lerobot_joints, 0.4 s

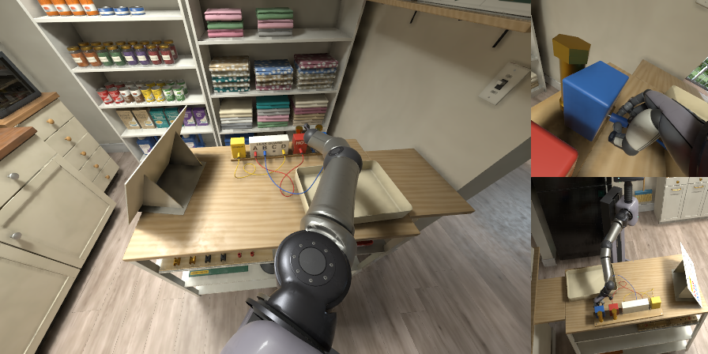R joints 84 90 57 45 68 53 -52, 209 -796 887, 25 -35 -90, -80 -60 1, 1, tips 11 29 89, 15 47 92, 5 38 52, -9 36 47. Torso joints 801. Base. Head -58 49. Camera 88 -69 1472, 35 -56 -75, -85 -52 0
{"j1.pos": 84.1, "j2.pos": 90.0, "j3.pos": 57.5, "j4.pos": 44.8, "j5.pos": 68.4, "j6.pos": 52.5, "j7.pos": -52.0, "grip.pos": 2, "thumb_x.pos": 11.2, "thumb_y.pos": 28.6, "thumb_z.pos": 88.8, "index_x.pos": 15.4, "index_y.pos": 47.1, "index_z.pos": 92.2, "middle_x.pos": 5.1, "middle_y.pos": 37.9, "middle_z.pos": 52.4, "ring_x.pos": -8.5, "ring_y.pos": 35.8, "ring_z.pos": 46.8, "t1.pos": 801.4, "forward.pos": 0.0, "left.pos": 0.0, "turn_left.pos": 0.0, "pan.pos": -58.4, "tilt.pos": 48.8}

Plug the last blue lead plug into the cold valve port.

{"j1.pos": 83.0, "j2.pos": 87.9, "j3.pos": 56.4, "j4.pos": 42.6, "j5.pos": 71.1, "j6.pos": 51.3, "j7.pos": -52.5, "grip.pos": 0, "thumb_x.pos": 17.2, "thumb_y.pos": 47.6, "thumb_z.pos": 78.8, "index_x.pos": 20.1, "index_y.pos": 27.7, "index_z.pos": 77.7, "middle_x.pos": 5.1, "middle_y.pos": 37.6, "middle_z.pos": 52.9, "ring_x.pos": -8.5, "ring_y.pos": 35.6, "ring_z.pos": 47.3, "t1.pos": 801.5, "forward.pos": 0.0, "left.pos": -0.1, "turn_left.pos": 0.0, "pan.pos": -58.4, "tilt.pos": 48.8}
